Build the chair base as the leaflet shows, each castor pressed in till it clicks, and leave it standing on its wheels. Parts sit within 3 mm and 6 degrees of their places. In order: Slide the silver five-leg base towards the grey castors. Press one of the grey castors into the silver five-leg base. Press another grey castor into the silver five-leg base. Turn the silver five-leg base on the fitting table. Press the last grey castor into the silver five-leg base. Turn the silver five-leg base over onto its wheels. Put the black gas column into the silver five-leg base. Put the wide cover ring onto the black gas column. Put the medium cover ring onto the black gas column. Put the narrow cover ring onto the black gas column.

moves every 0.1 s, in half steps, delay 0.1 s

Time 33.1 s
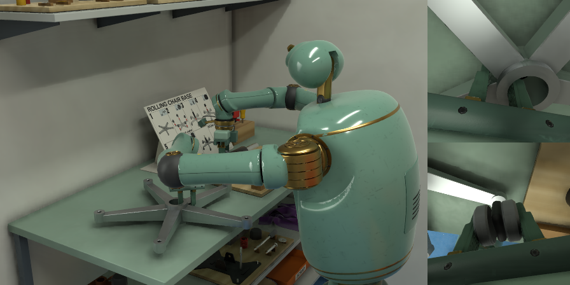C518 R505659678498600493524507597048e569608717 L474681633499600499402499481026e472617561

L504498501491500508500
L503498500492502506500
hold
hold
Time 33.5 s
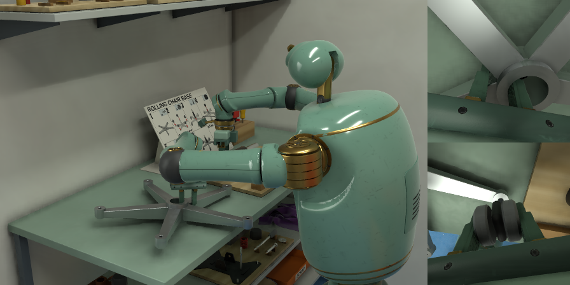C518 R505659677498600493524507597048e569608717 L474681633495600495402494481026e473616564

R501508499
R500520500
R499534499
R499544499
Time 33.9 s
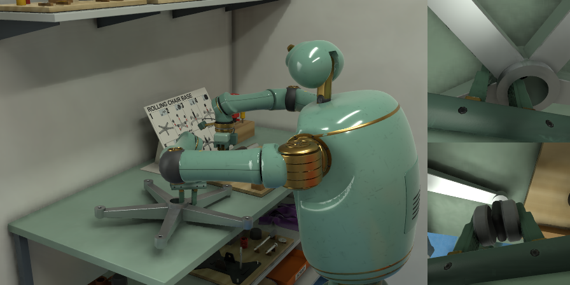C518 R504662678498600493524507597048e569609716 L474681633495600495402494481026e473616564

R499540499
R499530499
R501522499
R501520499
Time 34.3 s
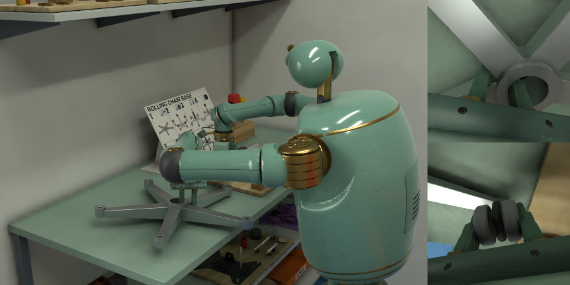C518 R504670677498600493524507597048e568614716 L474681633494600494402493482026e473616564

R501520499
R503526497500500500500
R505534497
R508542494
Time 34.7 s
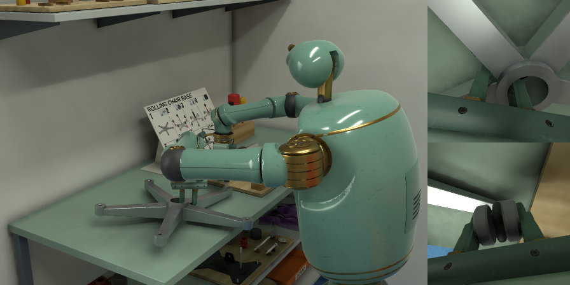C518 R503671678496600493524507597048e569615716 L474681633493600493402492482026e473615565

R511550494
R505534497
R505522497
R503526497
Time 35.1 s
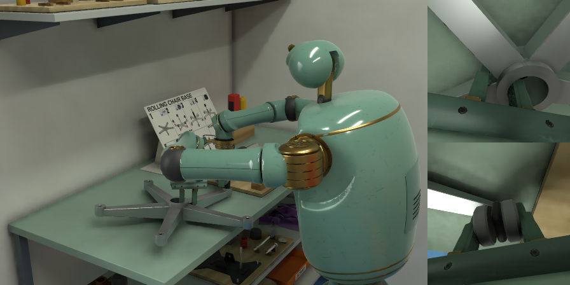C518 R504676677496600493523508597048e569618716 L474681633494600493402492481026e473615565

hold
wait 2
R501510499
R500498500500500497526
R500496500
